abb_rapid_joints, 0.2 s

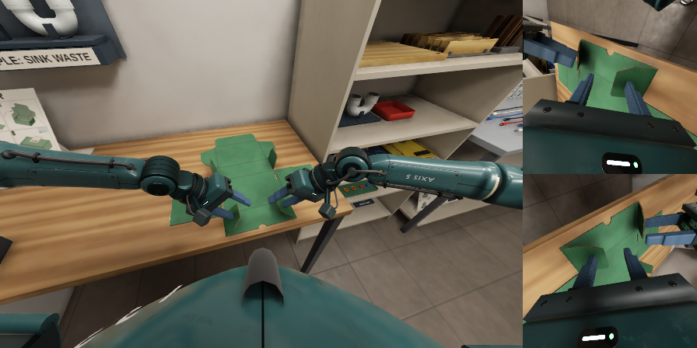R joints 79 50 -94 118 -87 42 -131, 402 -49 62, 7 66 -74, -23 74 64, 48. L joints 99 52 -118 128 79 -31 94, 377 66 62, 17 -61 -78, -22 74 -63, 56. Torso joints 311. Base. Head 0 45. Camera 111 0 461, 71 0 -71, 1 -100 0
T_ROB_R: MoveAbsJ [78.6,50.5,-94.1,117.5,-87.0,42.2,-131.3], vmax, fine, tool0;
T_ROB_R: g_MoveTo 48.5;
T_ROB_L: MoveAbsJ [98.8,51.6,-117.8,127.6,79.2,-31.1,93.7], vmax, fine, tool0;
T_ROB_L: g_MoveTo 56.1;
Set_torso [310.9];
Set_base [0.0,0.0,0.0];
Set_head [0.3,45.0];

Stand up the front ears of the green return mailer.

T_ROB_R: MoveAbsJ [76.5,48.9,-95.4,116.7,-90.5,39.8,-129.9], vmax, fine, tool0;
T_ROB_R: g_MoveTo 40.9;
T_ROB_L: MoveAbsJ [96.2,49.2,-118.9,125.6,74.9,-28.6,96.6], vmax, fine, tool0;
T_ROB_L: g_MoveTo 42.6;
Set_torso [312.4];
Set_base [0.0,-0.1,0.0];
